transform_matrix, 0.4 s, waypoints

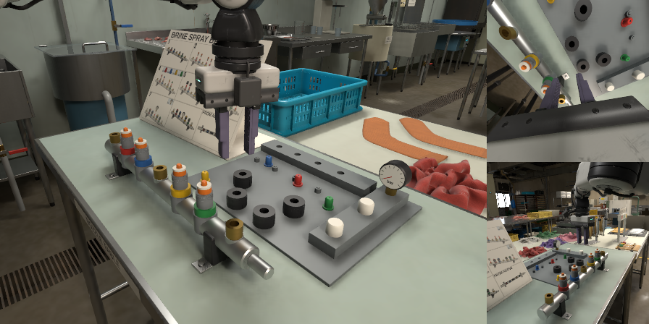R 613 -38 147, -1 1 -100, 89 -46 -1, 32. Base. Camera 262 -335 351, 70 56 -45, 63 -78 1
matrix: 0.457 0.890 -0.013 0.613 0.890 -0.456 0.006 -0.038 -0.001 -0.014 -1.000 0.147; gripper: 0.032
base: 0.000 0.000 0.000

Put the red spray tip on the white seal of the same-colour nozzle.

matrix: 0.597 0.803 -0.010 0.703 0.803 -0.597 -0.003 -0.048 -0.008 -0.006 -1.000 0.108
